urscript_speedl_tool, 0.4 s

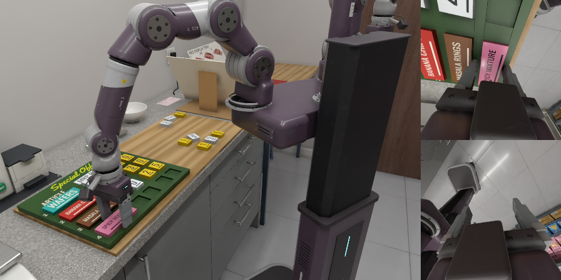R 608 270 1214, 0 100 0, 85 0 53, 94. L -251 539 652, 0 100 0, 89 0 -45, 59. Base. Camera 1493, -1 44 90, 100 2 0

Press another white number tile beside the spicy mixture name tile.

speedl(in_tool([0.000, -0.002, -0.001, 0.00, 0.00, 0.00]), a=5) # right
rq_move(0) # right
speedl(in_tool([0.001, -0.001, -0.061, 0.00, 0.00, -0.02]), a=5) # left
rq_move(92) # left
set_base([0.000, 0.000, 0.000])
